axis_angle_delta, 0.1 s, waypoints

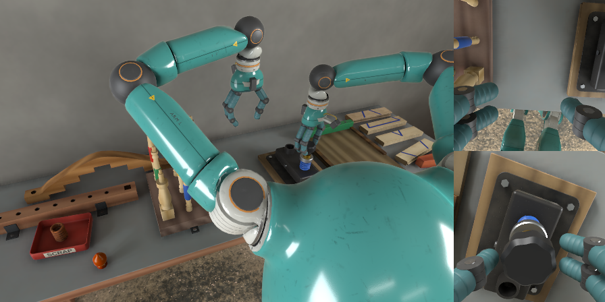R 452 -61 157, 0 0 -100, -58 81 0, 52, tips 0 -36 145, 12 34 146, -12 34 146. L 432 157 293, 1 -1 -100, 24 -97 1, 54, tips 0 36 145, 12 -35 146, -12 -35 147. Base. Camera -301 308 742, 79 -10 -61, -13 -99 0

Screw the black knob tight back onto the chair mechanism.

right position: 0.1 0.0 0.0; rotation: 0.00 0.00 1.00 27.0; gripper: 5.4; thumb: 0.0 -0.1 0.0; index: 0.0 0.0 0.0; middle: 0.0 0.0 0.0
left position: 0.0 0.1 0.0; rotation: 0.19 0.07 -0.98 0.6; gripper: 5.5; thumb: 0.0 0.1 0.0; index: 0.0 0.0 0.0; middle: 0.0 0.0 0.0
base: -0.1 0.0 0.0
